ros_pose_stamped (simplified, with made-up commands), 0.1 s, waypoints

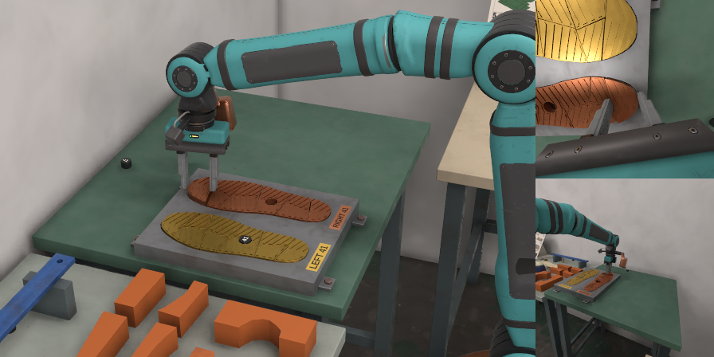R 694 99 51, -2 7 -100, 96 29 0, 45. Camera -86 1304 930, 40 -76 -52, -89 -46 -1
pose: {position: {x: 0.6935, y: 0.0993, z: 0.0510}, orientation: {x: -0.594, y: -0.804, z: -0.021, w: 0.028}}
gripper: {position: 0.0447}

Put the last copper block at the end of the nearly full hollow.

pose: {position: {x: 0.6936, y: 0.0993, z: 0.0557}, orientation: {x: -0.592, y: -0.805, z: -0.021, w: 0.027}}
gripper: {position: 0.0346}
